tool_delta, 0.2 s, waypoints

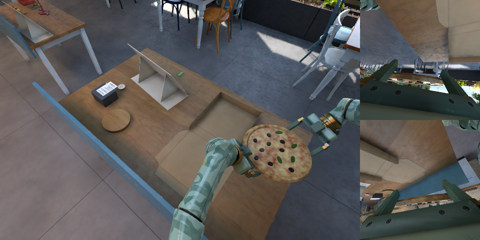R 464 647 366, -66 71 -24, 33 -1 -94, 110. L 259 643 296, 66 72 23, -32 -1 95, 110. Base. Camera 924, 0 80 60, 100 0 0

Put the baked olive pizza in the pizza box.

R499500501500500500500 L499500500500500500499 B501498502
